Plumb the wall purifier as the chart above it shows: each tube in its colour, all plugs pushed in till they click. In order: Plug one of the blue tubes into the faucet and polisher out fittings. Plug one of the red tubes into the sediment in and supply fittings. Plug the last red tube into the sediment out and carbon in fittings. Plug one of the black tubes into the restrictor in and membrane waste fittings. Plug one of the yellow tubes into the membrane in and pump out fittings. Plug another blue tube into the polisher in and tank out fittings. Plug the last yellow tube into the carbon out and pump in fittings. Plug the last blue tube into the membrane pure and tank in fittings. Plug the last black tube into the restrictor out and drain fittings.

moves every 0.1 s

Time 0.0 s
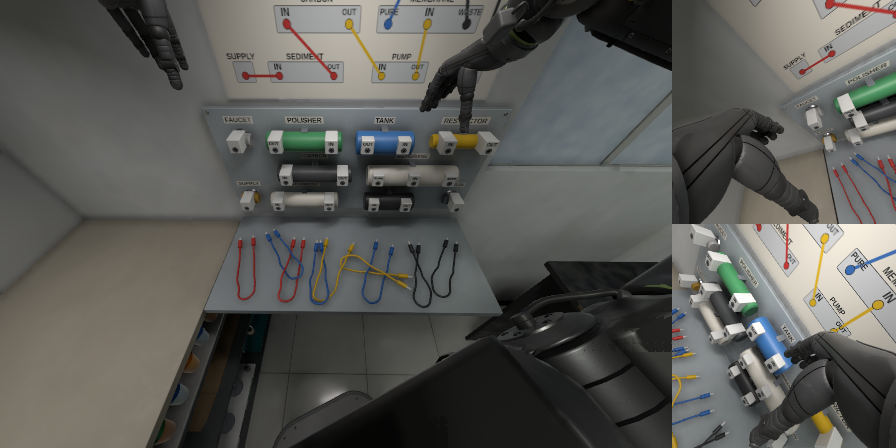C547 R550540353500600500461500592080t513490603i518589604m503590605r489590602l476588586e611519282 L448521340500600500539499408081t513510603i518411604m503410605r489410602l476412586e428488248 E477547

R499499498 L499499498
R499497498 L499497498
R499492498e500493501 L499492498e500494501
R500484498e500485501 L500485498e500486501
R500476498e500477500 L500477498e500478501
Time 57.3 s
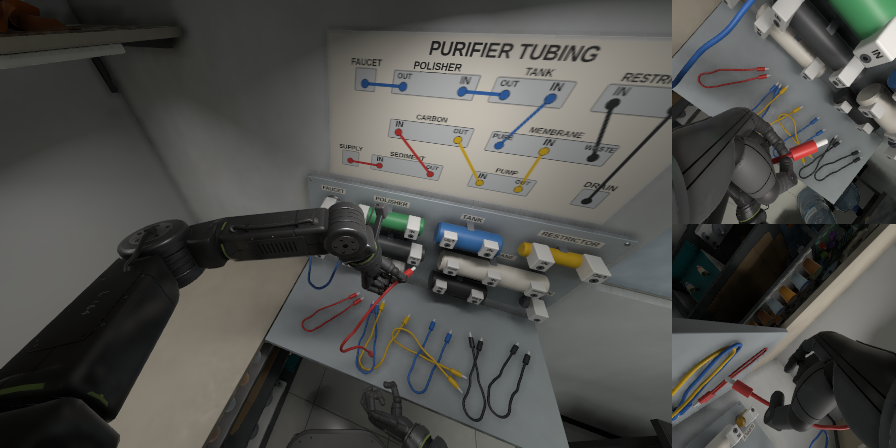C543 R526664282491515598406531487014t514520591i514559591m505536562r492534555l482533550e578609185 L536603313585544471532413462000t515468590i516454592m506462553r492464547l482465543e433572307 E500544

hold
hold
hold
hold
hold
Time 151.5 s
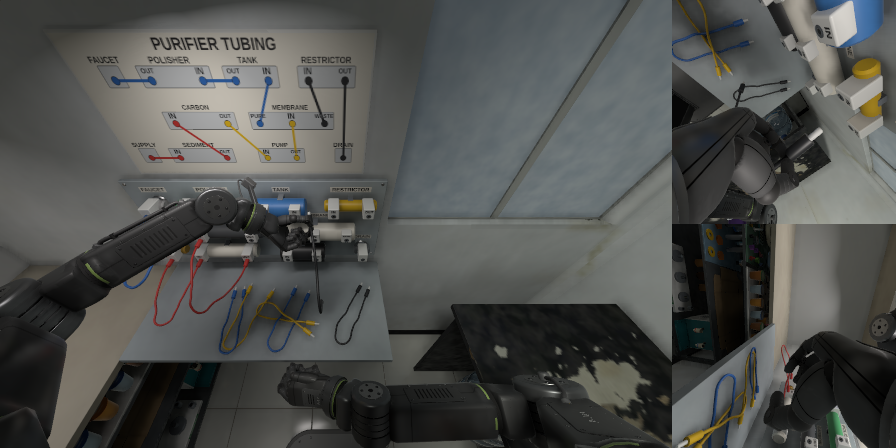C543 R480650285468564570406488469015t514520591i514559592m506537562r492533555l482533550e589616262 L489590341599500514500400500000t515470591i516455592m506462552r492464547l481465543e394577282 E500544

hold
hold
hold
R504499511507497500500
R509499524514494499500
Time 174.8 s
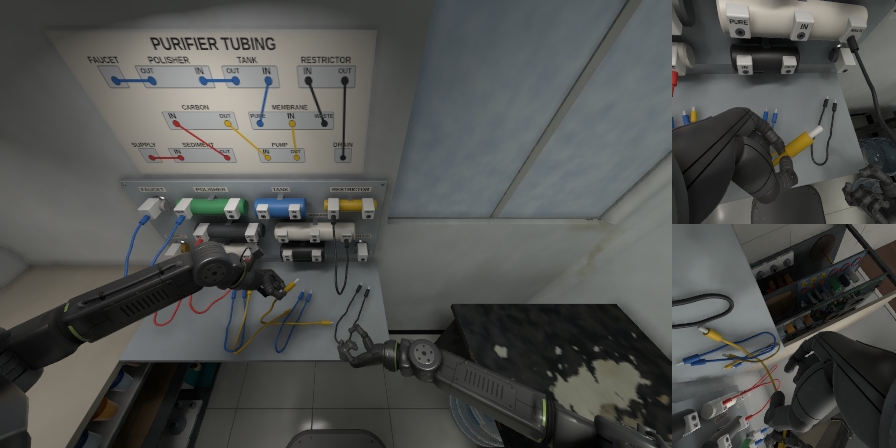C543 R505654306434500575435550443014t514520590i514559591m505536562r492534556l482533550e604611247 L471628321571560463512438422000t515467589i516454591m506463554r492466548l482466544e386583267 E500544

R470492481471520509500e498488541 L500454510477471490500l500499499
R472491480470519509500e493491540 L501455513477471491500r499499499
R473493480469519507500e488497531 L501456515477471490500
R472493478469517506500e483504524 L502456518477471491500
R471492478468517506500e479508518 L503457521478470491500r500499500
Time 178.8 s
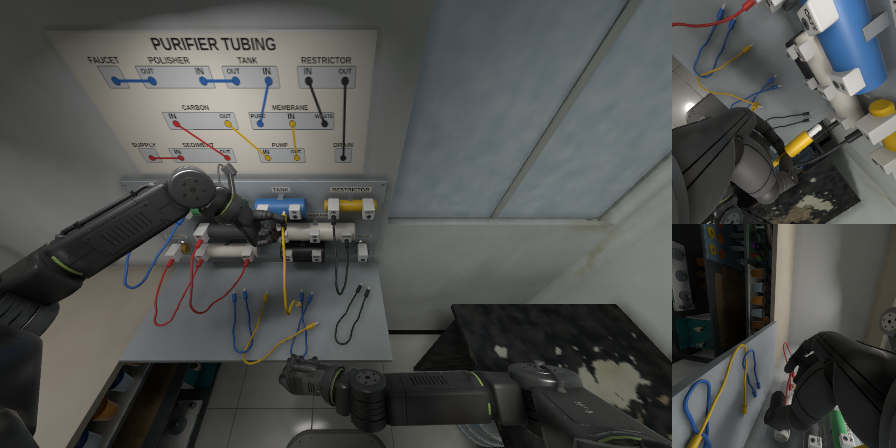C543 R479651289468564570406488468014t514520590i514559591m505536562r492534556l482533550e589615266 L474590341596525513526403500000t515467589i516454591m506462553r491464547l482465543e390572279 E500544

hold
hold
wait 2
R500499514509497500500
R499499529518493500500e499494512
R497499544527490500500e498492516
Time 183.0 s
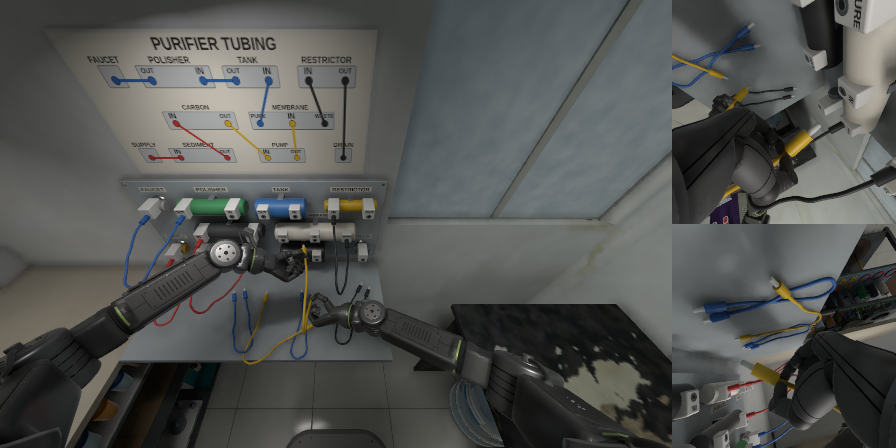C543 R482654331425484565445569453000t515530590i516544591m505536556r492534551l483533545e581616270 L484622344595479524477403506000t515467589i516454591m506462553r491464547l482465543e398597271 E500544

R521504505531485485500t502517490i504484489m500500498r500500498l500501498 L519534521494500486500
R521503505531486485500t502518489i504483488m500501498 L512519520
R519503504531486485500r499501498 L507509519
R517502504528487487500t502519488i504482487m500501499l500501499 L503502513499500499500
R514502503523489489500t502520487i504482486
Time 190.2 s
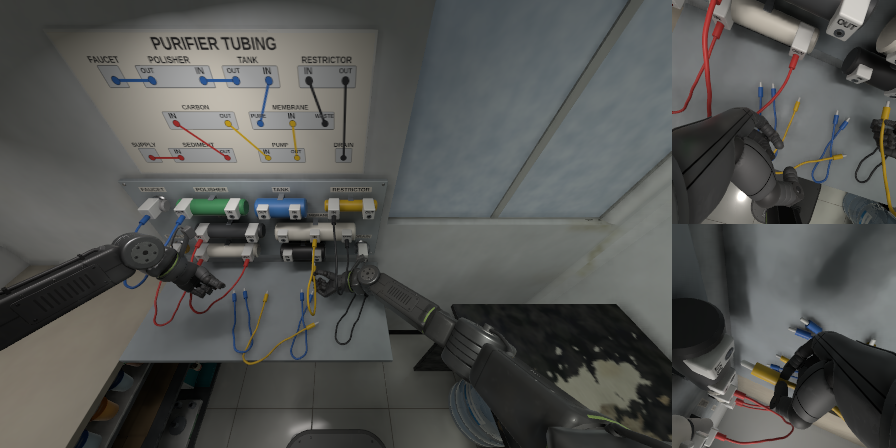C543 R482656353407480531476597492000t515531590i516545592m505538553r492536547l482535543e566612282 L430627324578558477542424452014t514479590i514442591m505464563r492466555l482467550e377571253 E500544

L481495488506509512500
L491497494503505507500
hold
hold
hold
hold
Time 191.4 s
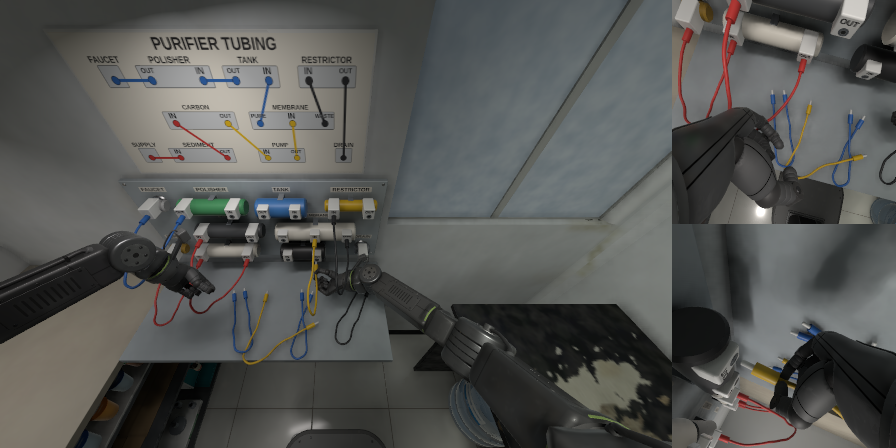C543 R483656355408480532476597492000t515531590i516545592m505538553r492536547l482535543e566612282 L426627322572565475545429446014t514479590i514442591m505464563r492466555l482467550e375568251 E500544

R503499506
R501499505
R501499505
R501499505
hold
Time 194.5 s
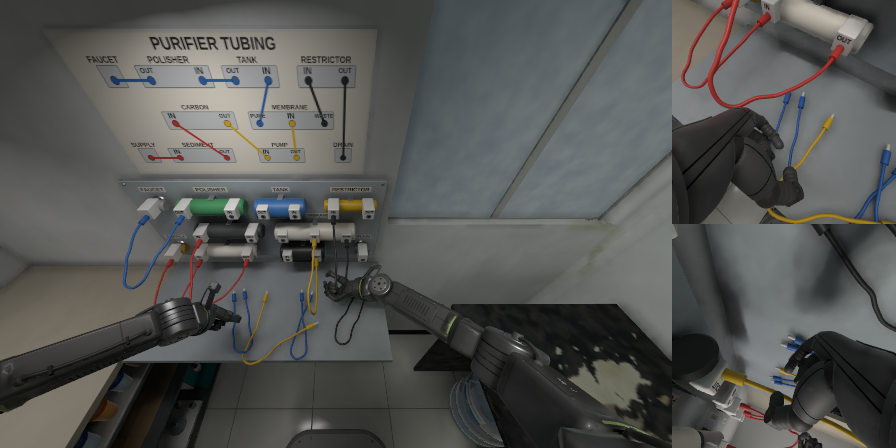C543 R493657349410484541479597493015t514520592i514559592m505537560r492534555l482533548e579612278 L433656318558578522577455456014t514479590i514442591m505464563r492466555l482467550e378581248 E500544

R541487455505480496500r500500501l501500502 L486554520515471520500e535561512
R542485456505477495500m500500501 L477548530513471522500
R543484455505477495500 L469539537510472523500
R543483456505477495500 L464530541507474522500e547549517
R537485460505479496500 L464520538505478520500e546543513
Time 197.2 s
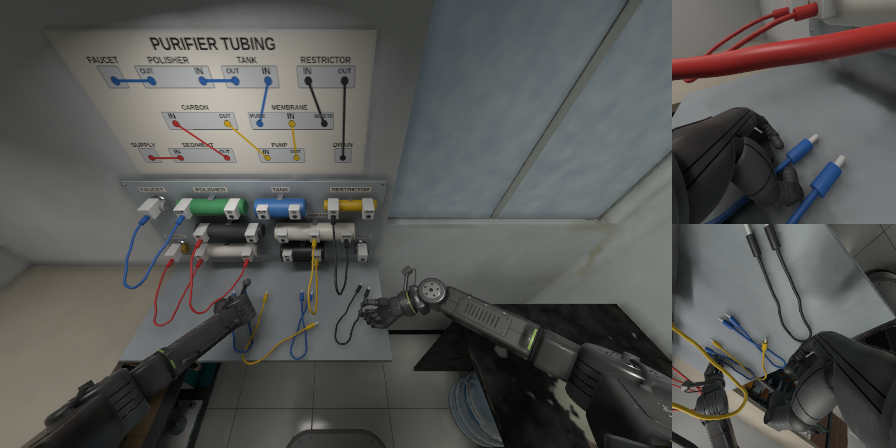C543 R517649321400492497492600496015t514520591i514559592m505536562r492534556l482533550e605601267 L411687345500587549600500501014t514479590i514442591m505464563r492466555l482467550e410614261 E500544

hold
Li500505500
L499500498i501505500
Lt500499500i500505500
Lt500498500i500505500
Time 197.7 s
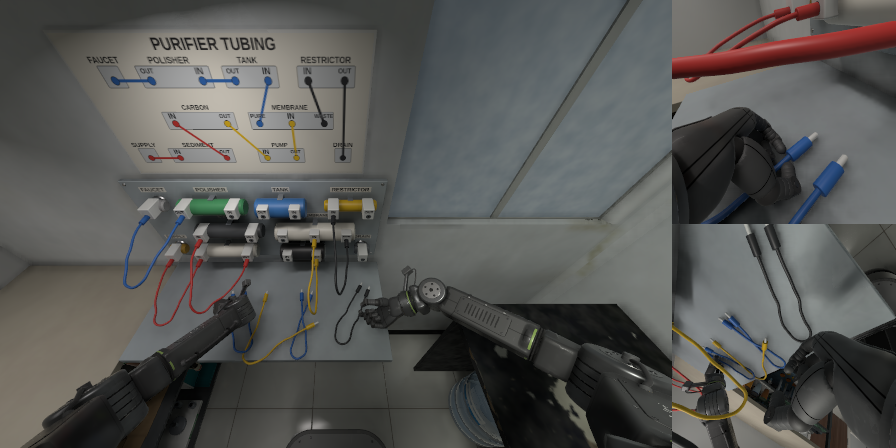C543 R517649321400492497492600496015t514520591i514559592m505536562r492534556l482533550e605601267 L411687344500587549600500501005t514474590i515450592m505464563r492466555l482467550e410614261 E500544

L500499499t500497500i500505500
Li501505500
L501497499t500496500i500500499
L503487499501500499500t500496500
L507475498502499496500t501495499i500499499
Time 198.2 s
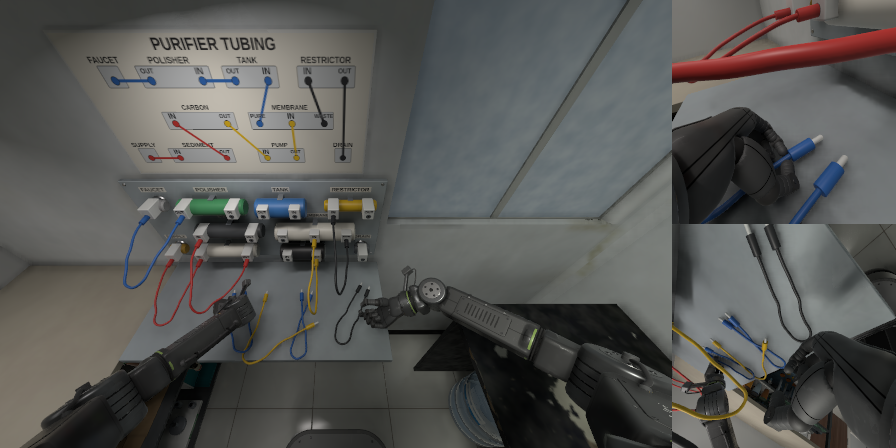C543 R517649321400492497492600496015t514520591i514559592m505536562r492534556l482533550e605601267 L411687344500587549600500501001t514471591i515452592m505464563r492466555l482467550e409614261 E500544

L520471493506498488500t500495499e483493488
L534473486510497479500t500495499e483496479
L542474481512496472500e486501469
L543473480513496468500t500495499e492507461
L539469482513497466500t500495499e497509457
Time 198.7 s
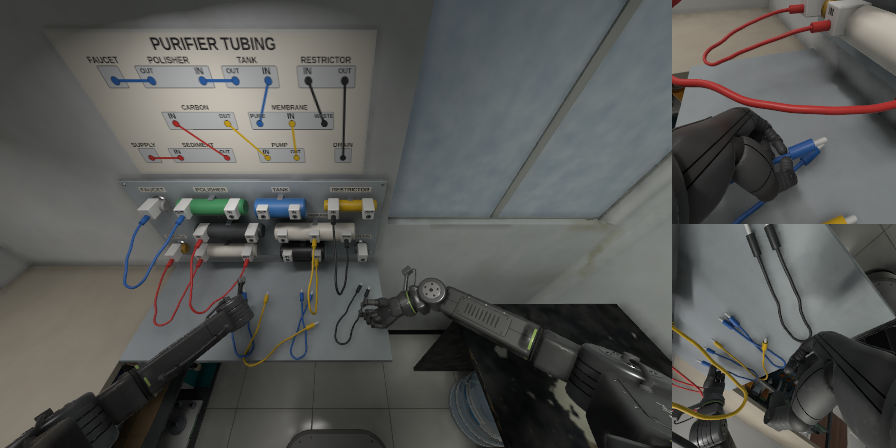C543 R517649321400492497492600496015t514520591i514559592m505536562r492534556l482533550e605601267 L424675339521578559596472504000t514467591i515451592m505464563r492466555l482467550e403613251 E500544

R498500497499501500500 L533465485512498466500t500495499e500509456
R486506490493505502500 L528460487510499465500t500494499i500501500e502507458
R472512480485510504500 L523456489509500465500t501493496i501506497m500500499e498502464
R459516473477514505500 L519451491508501465500t504482486i504518488m500500498r500500498l500500498e489493472
R453517470471516505500 L516447493507502465500t506474475i506526478m500500497e480485481
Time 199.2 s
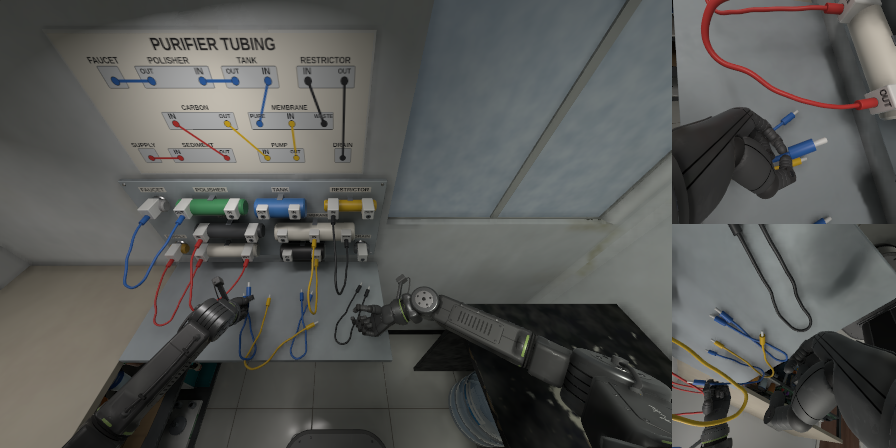C543 R510652317401489507488598484015t514520591i514559592m505536562r492534556l482533550e603604266 L437658335552550569571429499000t514464592i515450592m505464562r492466555l482467549e402615235 E500544

R451516470468517505500 L514443494505504465500t507472472i507527476m500500497r500500497
R453514472466517505500 L513441495503506465500m500500497l501500498
R457512475465516505500 L514438496501508465500t507473473m500500497r500500498
R460510477465516505500 L515437495499510465500t507473474r500500498l500500498
R463509480465515504500 L518436495498512466500m500500497r500500498l500500498
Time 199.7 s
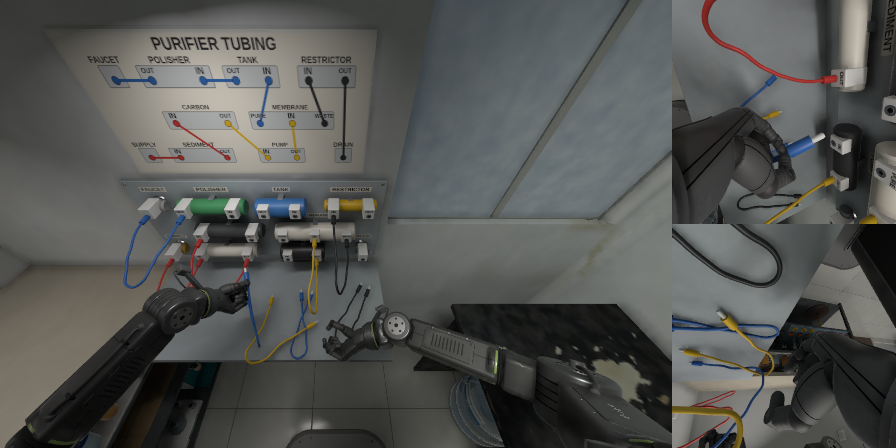C543 R492658307407491535472579445015t514520591i514559592m505536562r492534556l482533550e595611266 L444633333573517566529405493000t514463591i515450591m505464557r492466552l482467546e392606232 E500544

R466509481465515504500e479510506 L521436494497514467500r500500498
R468508482465514504500 L526438493497515469500m500500498r500500498l500499498e489486513
R471508484466514504500 L530442492496516471500m500500498r500500498e495493516
R476506486469512504500 L530451491496515475500m500499498r500499498l500499498
R482505489474510503500 L527462491496513480500
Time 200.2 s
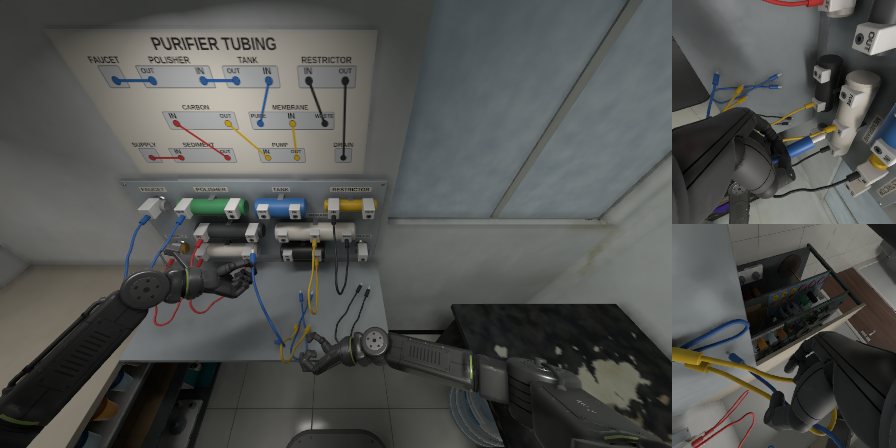C543 R479662301416508553455544422015t514520591i514559592m505536562r492534556l482533550e587615267 L455608330585486550486401497000t514463591i515450591m505463554r492466549l482466544e388601237 E500544

R489503492483506502500 L519476493498509488500m500499499l500499499
Lr500499499
L505495498
L502498499500501499500
Lr499499499
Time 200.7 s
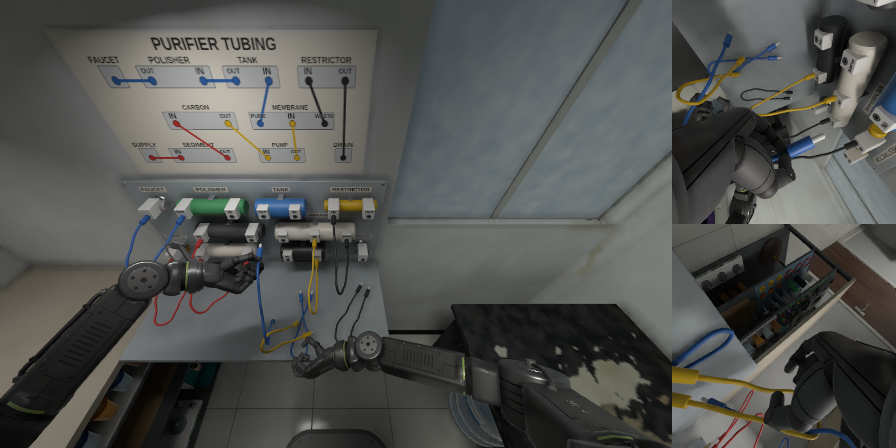C543 R476663300419515556450531419015t514520591i514559592m505536562r492534556l482533550e584616267 L459602328587478544475403500000t514463591i515450591m505462553r492465547l482465543e389602239 E500544

hold
hold
hold
hold
hold
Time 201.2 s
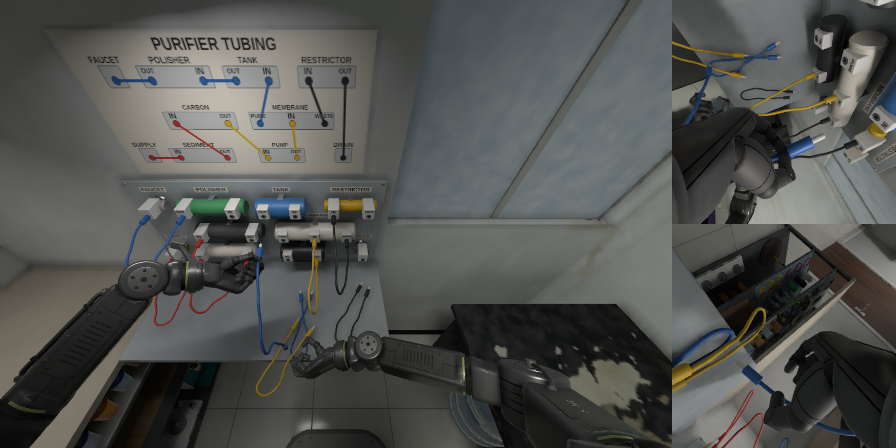C543 R476663300419515556450531419015t514520591i514559592m505536562r492534556l482533550e584616267 L459602328587477544474403500000t514463591i515450591m505462553r491464547l482465543e390602239 E500544

hold
hold
hold
hold
hold
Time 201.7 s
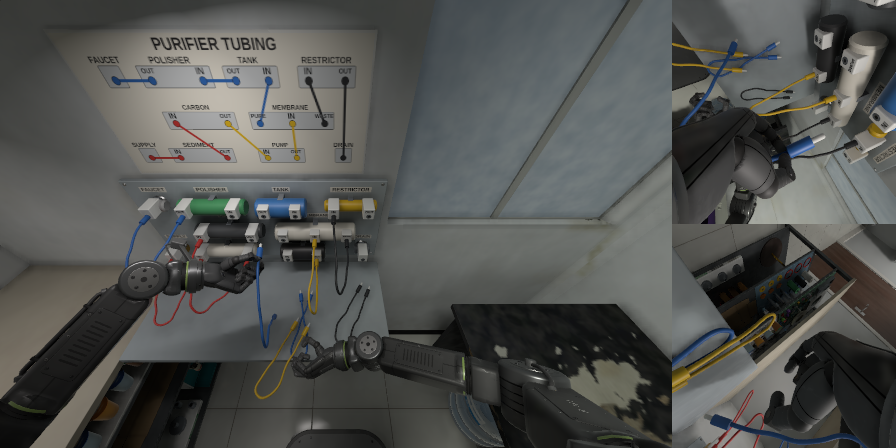C543 R476663300419515556450531419015t514520591i514559592m505536562r492534556l482533550e584616267 L459602328587477544474403500000t514463591i515450591m505462553r491464547l482465543e390602239 E500544

hold
hold
hold
hold
hold
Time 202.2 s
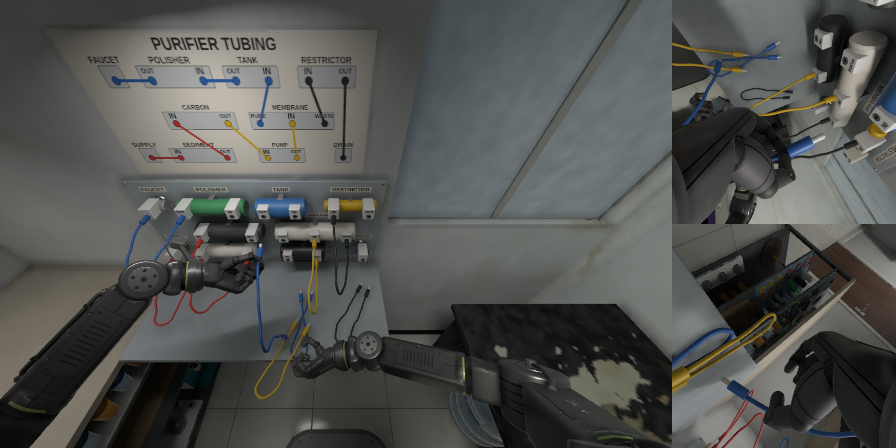C543 R476663300419515556450531419015t514520591i514559592m505536562r492534556l482533550e584616267 L459602328587477544475403500000t514463591i515450591m505462553r491464547l482465543e390602239 E500544

hold
hold
hold
hold
hold
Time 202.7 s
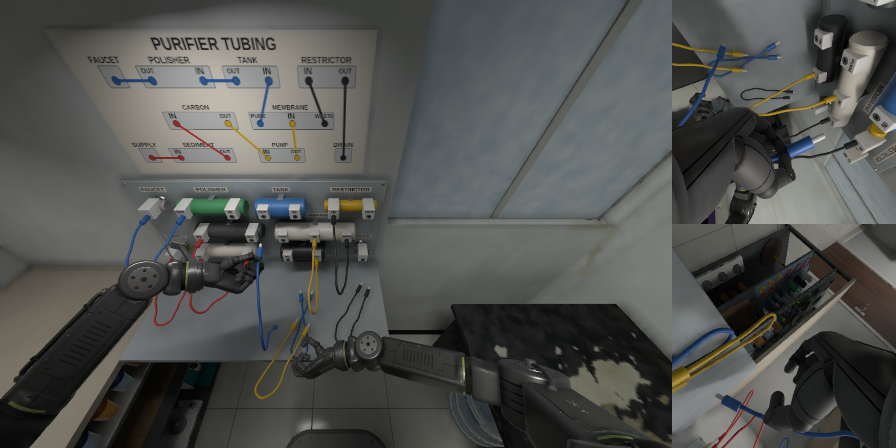C543 R476663300419515556450531419015t514520591i514559592m505536562r492534556l482533550e584616267 L459602328587477544475403500000t514463591i515450591m505462553r491464547l482465543e390602239 E500544

hold
hold
hold
hold
hold
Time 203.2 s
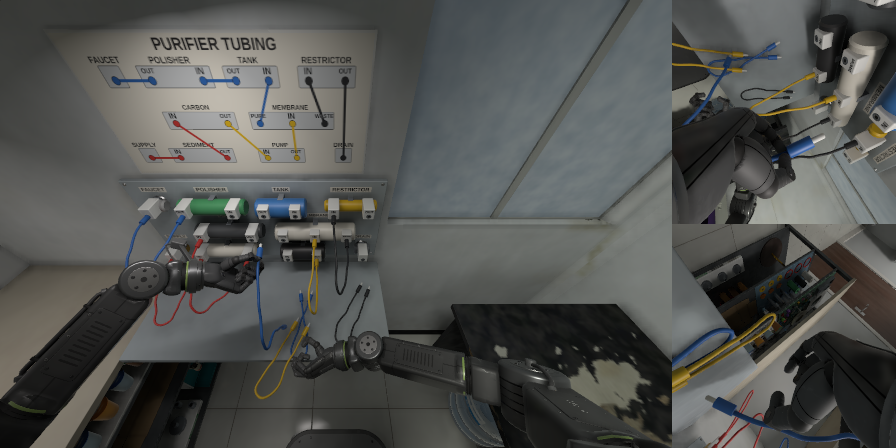C543 R476663300419515556450531419015t514520591i514559592m505536562r492534556l482533550e584616267 L459602328587477544475403500000t514463591i515450591m505462553r491464547l482465543e390602239 E500544

hold
hold
hold
hold
hold
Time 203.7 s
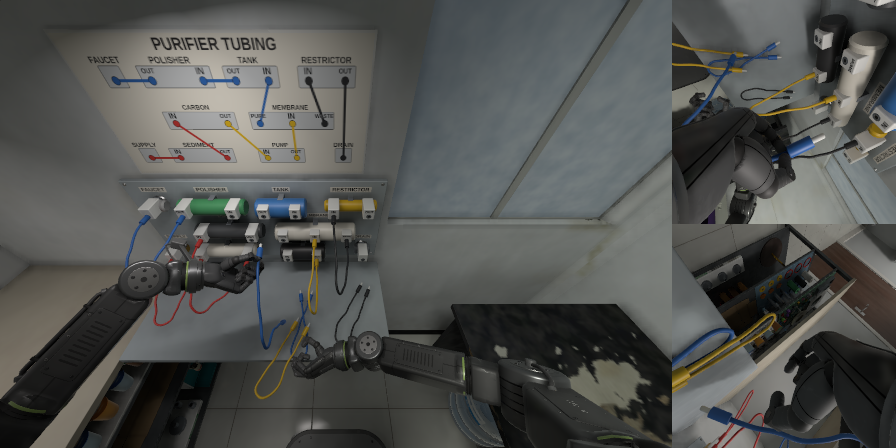C543 R476663300419515556450531419015t514520591i514559592m505536562r492534556l482533550e584616267 L459602328587477544475403500000t514463591i515450591m505462553r491464547l482465543e390602239 E500544

hold
hold
hold
hold
hold
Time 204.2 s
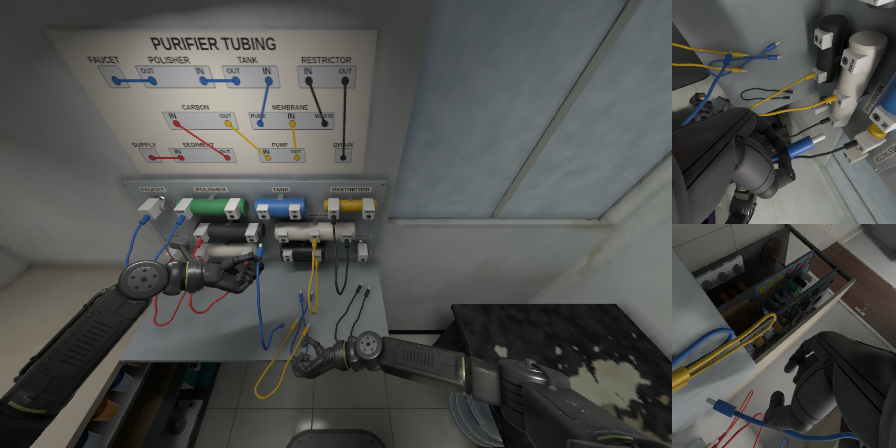C543 R476663300419515556450531419015t514520591i514559592m505536562r492534556l482533550e584616267 L459602328587477544475403500000t514463591i515450591m505462553r491464547l482465543e390602239 E500544

hold
hold
hold
hold
hold
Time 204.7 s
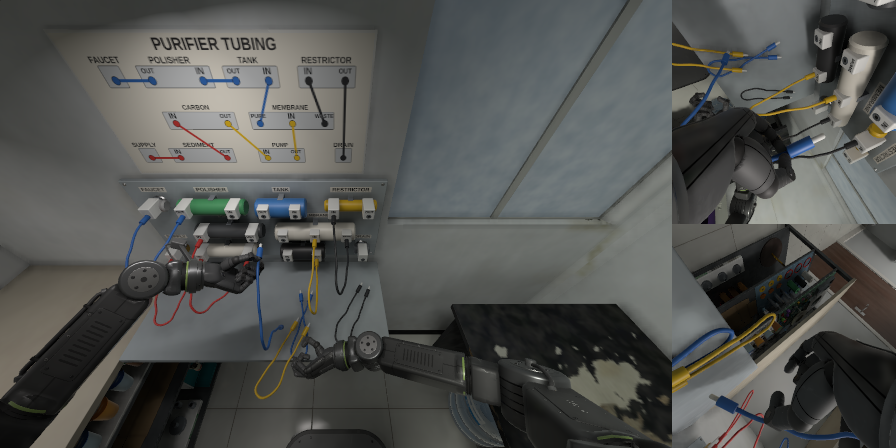C543 R476663300419515556450531419015t514520591i514559592m505536562r492534556l482533550e584616267 L459602328587477544475403500000t514463591i515450591m505462553r491464547l482465543e390602239 E500544

hold
hold
hold
hold
hold
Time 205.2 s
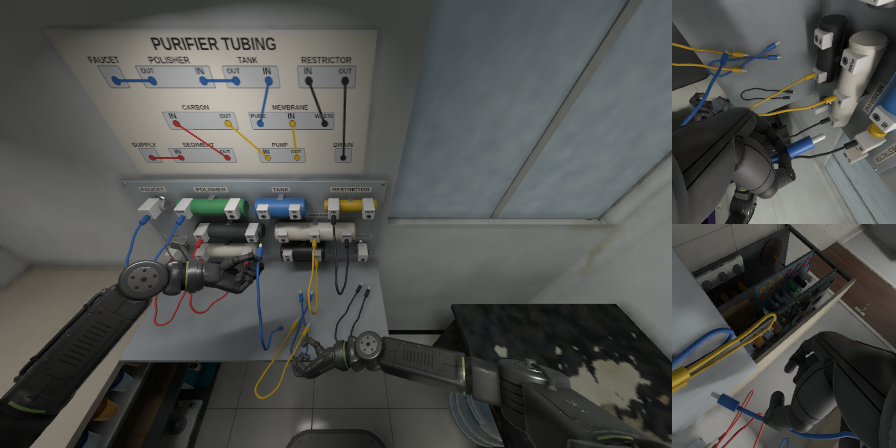C543 R476663300419515556450531419015t514520591i514559592m505536562r492534556l482533550e584616267 L459602328587477544475403500000t514463591i515450591m505462553r491464547l482465543e390602239 E500544

R488499510501507504500
R476498521501513508500
R469498527501517510500
R469499527501516510500
R475504523500512507500
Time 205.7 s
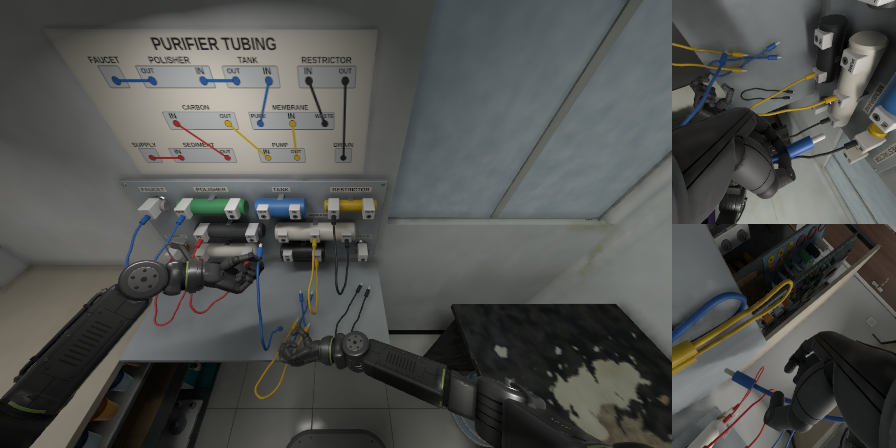C543 R466663309428506569435526429015t514520591i514559592m505536562r492534556l482533550e574623262 L459602328587477544475403500000t514463591i515450591m505462553r491464547l482465543e390602239 E500544

R482508520500507504500
R487508516
R489505513
R490502511
R491500509
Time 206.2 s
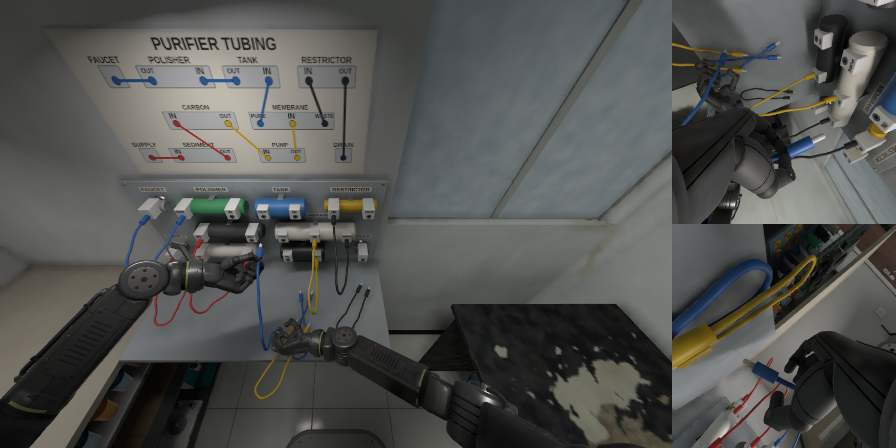C543 R461665315431504572431524432015t514520591i514559592m505536562r492534556l482533550e563625261 L459602328587477544475403500000t514463591i515450591m505462553r491464547l482465543e390602239 E500544

hold
hold
R500499500
hold
hold
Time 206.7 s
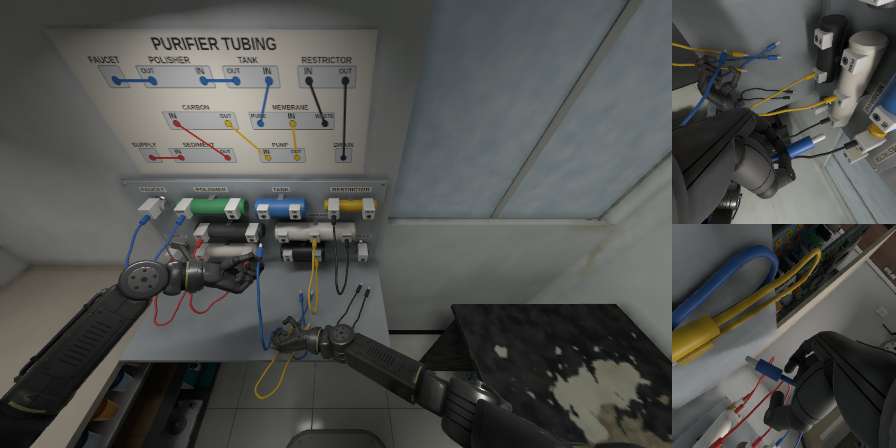C543 R459665317431505572431524432015t514520591i514559592m505536562r492534556l482533550e561625262 L459602328587477544475403500000t514463591i515450591m505462553r491464547l482465543e390602239 E500544

hold
R501498499t500505500i500495500
hold
Ri501494500
Ri501494500
Rt500501500i501494500
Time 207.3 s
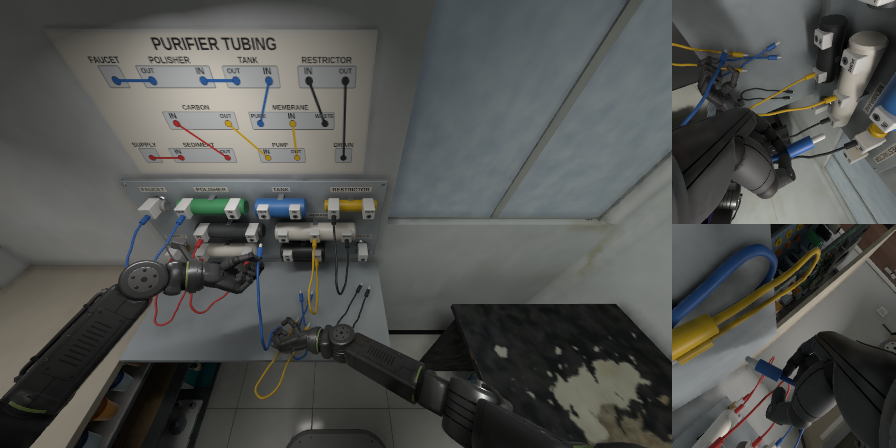C543 R460665317431505572431524432007t514525591i515553592m505536562r492534556l482533550e562625262 L459602328587477544474403500000t514463591i515450591m505462553r491464547l482465543e390602239 E500544

Rt500502500i500494500
Rt500503500i500494500
Rt500503500i501494500
Rt500504500i501494499
R500497497501500500500t500504500i501494498 L499500500
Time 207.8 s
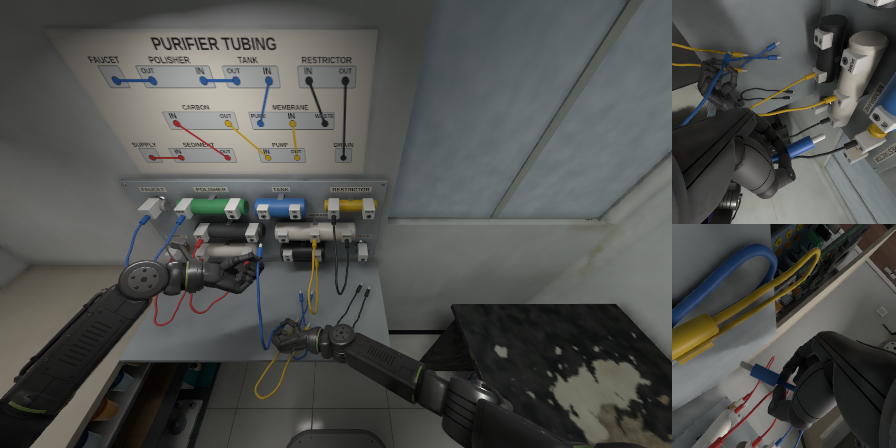C543 R460665316431505572431524432000t514528591i516544593m505536562r492534556l482533550e562625262 L459602328587477544474403500000t514463591i515450591m505462553r491464547l482465543e390602239 E500544

R498485489505498499500t500505499 L487501508500500502500
R494471480510496498500t500506497i501493496e520491514 L473503518500500504500
R490456472515494496500t502518489i504483486m500500498r500500498l500500499 L459505528500500505500
R488445468519492496500t505527479i507476475m500500497l500500498 L450507534500500506500
R486438470522490495500t505529475i508474471r500500497 L446508537500499507500
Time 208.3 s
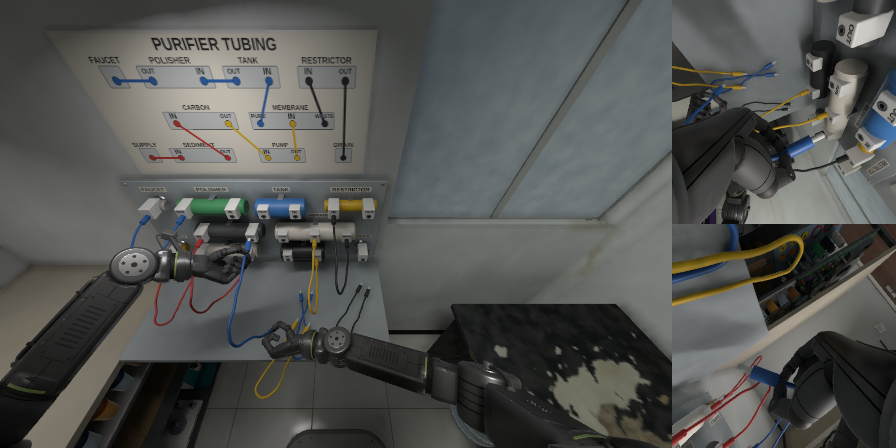C543 R457655311428499569435535433000t515529591i516544592m505536561r492534555l482533549e569620270 L450604335588481543478402500000t514463591i515450591m505462553r491464547l482465543e389601244 E500544

R485435475525488495500t505529476m500500497l501500498e504436579 L447507537500499507500e496486529
R485435486528485493500t505528477i508474473r500500498l501500498e491425579 L456506534500499506500e495484528
R485436497531483492500t504527479i507473475m500500497r500500498e482419569 L467504529500499505500e498486527
R486440512533482492500r500500498l500500498e480419556 L481502525e500488525
R487443525533481493500m500500497r500500498l500500498 L492499521e501490522
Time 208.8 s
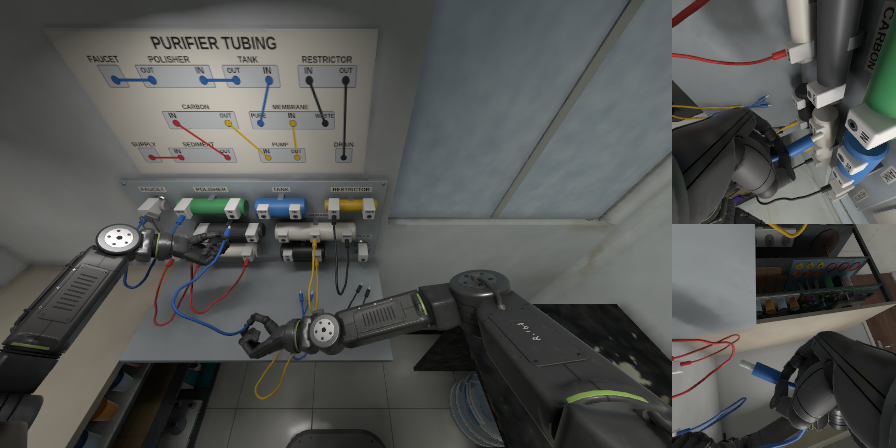C543 R449626304414481548453567443000t515532589i516545591m506536556r492534551l483533546e567591300 L431607350589488544486401500000t514463591i515450591m505462553r491464547l482465543e388595254 E500544

R491447538533479494500t505526478i508472474r500500498 L498499514e501492516
R494449548532478494500t504523482i507474478m500500498r500500498l500500498
R499451555531477494500t503520486i505477483m500500498r500500498
R505453557530478494500t502516490i504481487m500500498r500501498l500501498
R510458551526480495500m500501498
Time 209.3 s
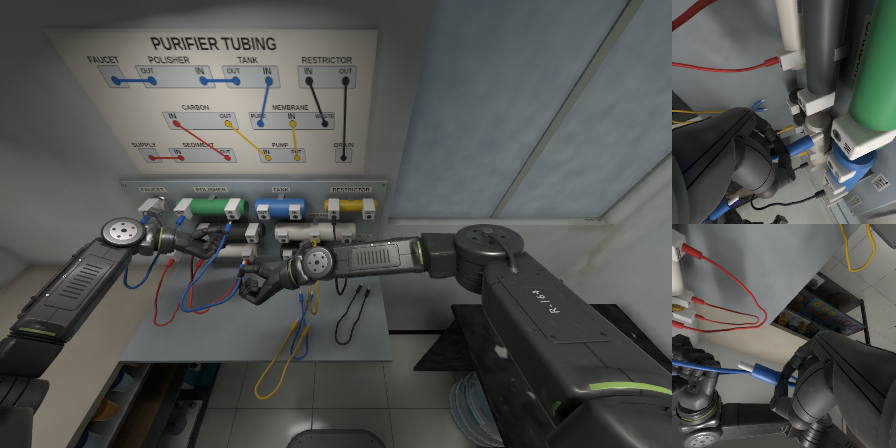C543 R446606322403476509475591468000t515531590i516545592m506536553r492534548l482534543e564574307 L430607353589488544487401500000t514463591i515450591m505462553r491464547l482465543e388593258 E500544

R513464541520483496500t503519487i505479484
R510476525513489498500t503522484i505477480m500501500r499501499l500501500
Rt503519488i505480485m500501500
Rt502514492i504484489
Rr500501499
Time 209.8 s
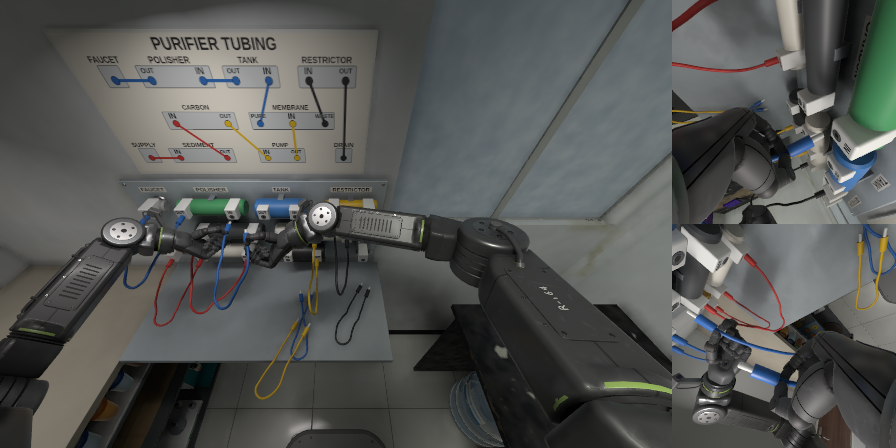C543 R449596332403480489482597482000t515531590i516544592m506538552r491535547l482535543e564572307 L430607353589489544487401500000t514463591i515450591m505462553r491464547l482465543e388593257 E500544

hold
Rr500501500
hold
hold
hold
L501496502500503500500
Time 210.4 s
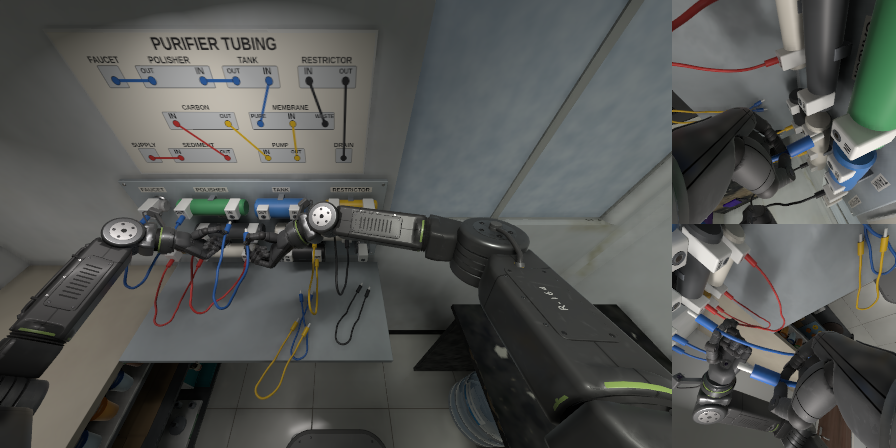C543 R449596332403480490482597482000t515530590i516544592m506538552r491536547l482535543e564572307 L430607353589488544487401500000t514463591i515450591m505462553r491464547l482465543e388593257 E500544

L501494505500506500500e504495517
L501494507500506500500e503493519
L502495507500504500500e502492515
L501497506e501494511
R501498499500499500500 L501498505e501494509
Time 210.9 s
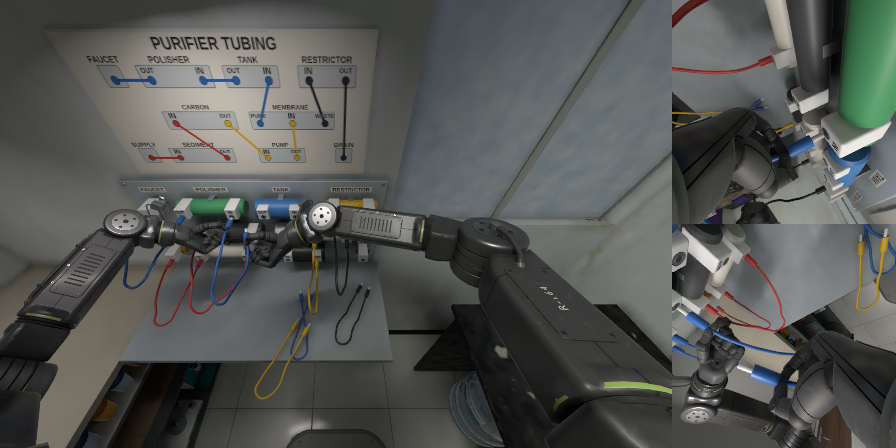C543 R449596332403480490482597482000t515530590i516544592m506538552r491536547l482535543e564572307 L430605356591488539487401501000t514463591i515450591m505462553r491464547l482465543e388591262 E500544

L501499504e501495509
L501499504e501495508
Rm500500501 L501499503e501496507
hold
hold
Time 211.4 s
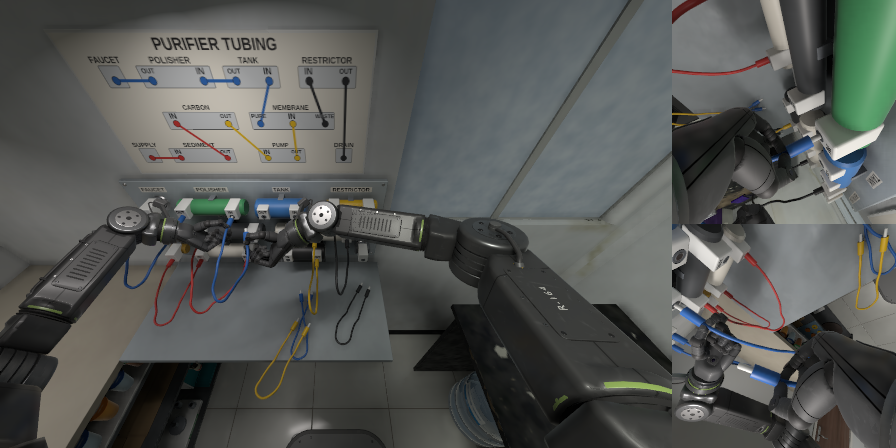C543 R449596332403480489482597482000t515530590i516544592m506538553r491536547l482535543e563572308 L430606358591488539487401501000t514463591i515450591m505462553r491464547l482465543e388589265 E500544

R502500499
hold
hold
hold
L501498505497499503500e500493508
L501497509494498506500e499486513
